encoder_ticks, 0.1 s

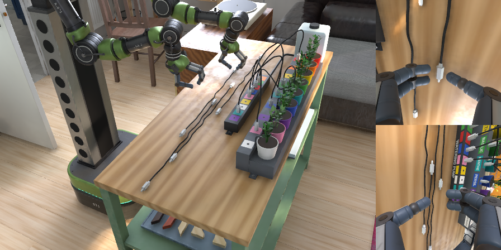R joints -18 12 96 3 -111 5, 590 -54 912, 58 18 -80, 78 17 60, 27, tips 0 -22 129, 12 21 131, -12 21 130. L joints 6 28 59 -4 -113 -7, 615 288 819, 24 2 -97, -97 1 -24, 27, tips 0 22 129, 12 -21 131, -12 -22 130. Torso joints 677. Base. Camera 1157 -1106 1627, -41 68 -61, 88 47 -6
1847,2190,3140,2080,786,2100,27,0,-22,129,12,21,131,-12,21,130,2122,2371,2718,2000,760,1967,27,0,22,129,12,-21,131,-12,-22,130,677,0,0,2048

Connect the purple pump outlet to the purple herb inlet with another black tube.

1847,2190,3141,2081,785,2100,27,0,-23,129,12,22,130,-12,22,130,2122,2473,2512,1999,771,1968,25,0,20,129,12,-19,131,-12,-20,130,677,0,0,2048
